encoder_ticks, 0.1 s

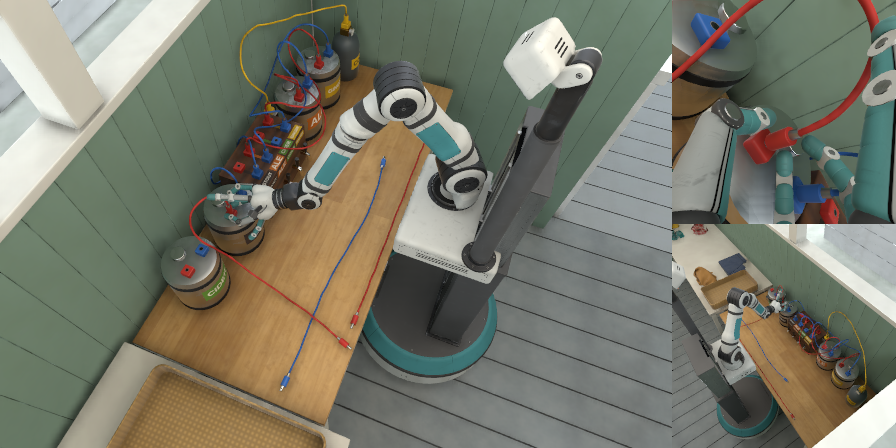R joints -29 28 126 12 -45 86, 641 280 230, 88 32 -34, 33 -94 -2, 37, tips 0 -26 146, 104 -34 137, 16 22 147, -15 22 146, -112 -36 129. Torso joints 667. Base. Camera 70 860 1395, 20 -48 -86, -93 -38 0
1719,2368,3487,2185,1537,3023,37,0,-26,146,104,-34,137,16,22,147,-15,22,146,-112,-36,129,667,0,0,2048

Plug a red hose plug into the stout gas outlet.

1754,2309,3438,2065,1809,3081,37,0,-25,146,104,-34,137,16,22,147,-14,22,146,-111,-36,130,667,0,0,2048
